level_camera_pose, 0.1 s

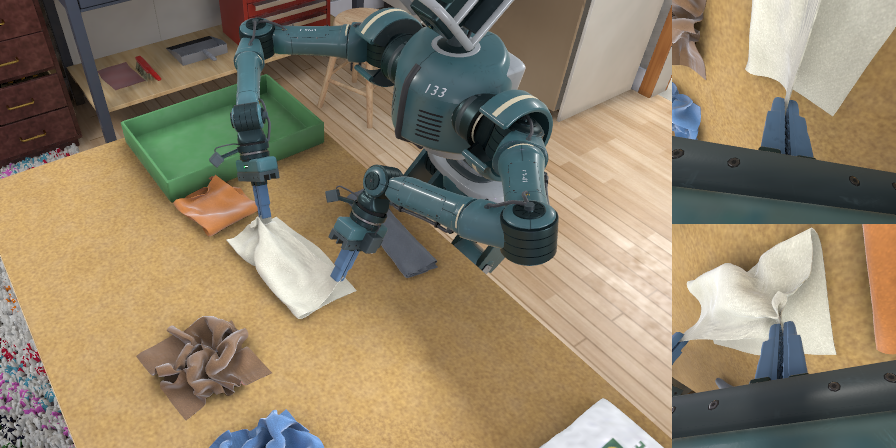R -152 938 1026, 15 83 -54, -55 53 65, 2. L 12 931 838, -40 85 -34, 65 52 56, 2. Base. Camera 999, 0 69 73, 100 -1 0
R462734506515583446445553565002 L503733460460585466565552556002 B500500500

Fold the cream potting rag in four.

R464737508517582445446554564004 L505735461459584464564554555003
